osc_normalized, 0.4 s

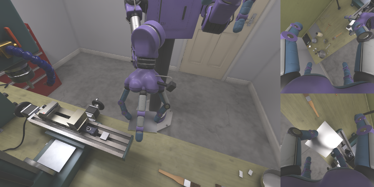R 748 -234 225, 46 -7 -89, -15 -99 1, 80, tips 0 -54 178, 117 0 177, 0 46 178, -117 0 177. L 740 -3 578, 57 -22 -79, -34 -94 2, 195, tips 0 110 179, 110 0 179, 0 -110 179, -110 0 179. Camera 1011 -259 619, -70 4 -71, 5 100 2

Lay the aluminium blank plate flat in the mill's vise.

[-0.238, -0.495, 0.128, -0.008, -0.086, -0.054, 0.33, 0.000, 0.000, 0.000, 0.000, 0.000, 0.000, 0.000, 0.000, 0.000, 0.000, 0.000, 0.000, 0.000, 0.000, 0.000, 0.000, 0.000, 0.000, -1.00, 0.000, 0.000, 0.000, 0.000, 0.000, 0.000, 0.000, 0.000, 0.000, 0.000, 0.000, 0.000]
